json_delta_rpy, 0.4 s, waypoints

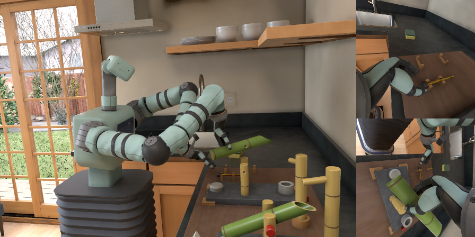R 546 -140 210, 45 -29 -84, -28 85 -44, 32, tips 12 16 104, 17 61 105, 3 62 105. L 463 55 71, 77 -17 -62, -1 -97 25, 38, tips 13 -14 105, 18 -65 105, 4 -64 105. Base. Camera 622 -1251 538, -22 96 -18, 98 21 -6

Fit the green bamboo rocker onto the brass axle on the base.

{"right": {"position": {"x": -0.1, "y": 0.1, "z": 0.3}, "grip": 0.22, "thumb": {"thumb_x": 1.2, "thumb_y": 12.9, "thumb_z": -2.2}, "index": {"index_x": -0.5, "index_y": -8.5, "index_z": -1.5}, "middle": {"middle_x": 0.2, "middle_y": -4.4, "middle_z": -1.2}}, "left": {"position": {"x": 18.7, "y": -3.3, "z": -25.2}, "rotation": {"roll": -0.5, "pitch": 0.1, "yaw": 0.0}, "thumb": {"thumb_x": 0.0, "thumb_y": -1.0, "thumb_z": 0.0}, "index": {"index_x": -0.1, "index_y": 0.4, "index_z": 0.1}, "middle": {"middle_x": 0.0, "middle_y": -0.2, "middle_z": 0.0}}, "base": {"forward": -0.1, "left": -0.1, "turn_left": 0.0}}
